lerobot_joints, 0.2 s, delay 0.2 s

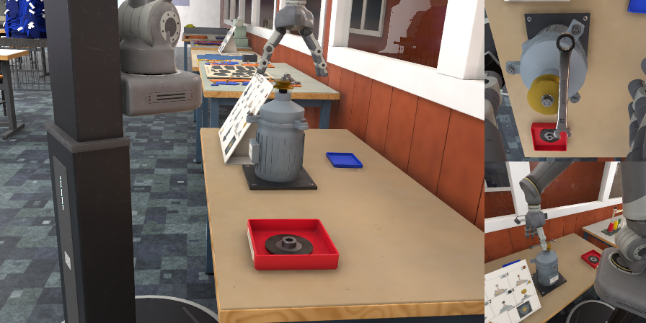R joints -26 14 -25 114 -10 63 12, 519 25 336, -1 0 -100, 85 -53 -1, 151, tips 0 -87 178, 30 92 178, 0 87 179, -30 95 177. Torso joints 763. Base. Camera -400 -1036 488, 55 78 -31, 82 -57 4
{"j1.pos": -25.5, "j2.pos": 14.0, "j3.pos": -25.2, "j4.pos": 114.2, "j5.pos": -9.7, "j6.pos": 63.0, "j7.pos": 11.6, "grip.pos": 99, "thumb_x.pos": 0.0, "thumb_y.pos": -87.2, "thumb_z.pos": 177.9, "index_x.pos": 30.3, "index_y.pos": 92.3, "index_z.pos": 177.6, "middle_x.pos": 0.0, "middle_y.pos": 86.9, "middle_z.pos": 179.2, "ring_x.pos": -30.3, "ring_y.pos": 94.6, "ring_z.pos": 177.0, "t1.pos": 763.3, "forward.pos": 0.0, "left.pos": 0.0, "turn_left.pos": 0.0}

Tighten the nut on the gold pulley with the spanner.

{"j1.pos": -25.7, "j2.pos": 14.7, "j3.pos": -25.0, "j4.pos": 113.9, "j5.pos": -9.2, "j6.pos": 62.5, "j7.pos": 12.0, "grip.pos": 94, "thumb_x.pos": 0.0, "thumb_y.pos": -82.2, "thumb_z.pos": 176.2, "index_x.pos": 30.3, "index_y.pos": 80.3, "index_z.pos": 178.2, "middle_x.pos": 0.0, "middle_y.pos": 79.4, "middle_z.pos": 178.3, "ring_x.pos": -30.3, "ring_y.pos": 80.0, "ring_z.pos": 178.1, "t1.pos": 763.3, "forward.pos": 0.1, "left.pos": 0.0, "turn_left.pos": 0.0}
